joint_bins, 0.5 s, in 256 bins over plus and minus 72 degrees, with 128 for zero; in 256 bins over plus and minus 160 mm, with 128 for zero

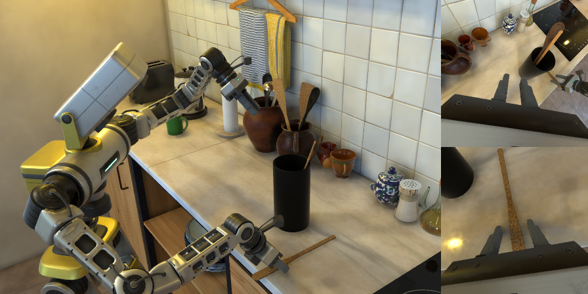R joints 58 22 -60 81 -124 65 4, 580 -28 16, 40 41 -82, 71 -71 0, 52. L joints 90 66 -46 109 82 -98 35, 471 318 330, 64 -9 -77, -8 -100 4, 24. Torso joints 432. Camera 706 -995 863, -24 87 -44, 97 23 -7

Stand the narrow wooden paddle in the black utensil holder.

128 128 128 128 128 128 128 41 128 128 128 128 128 128 128 55 128
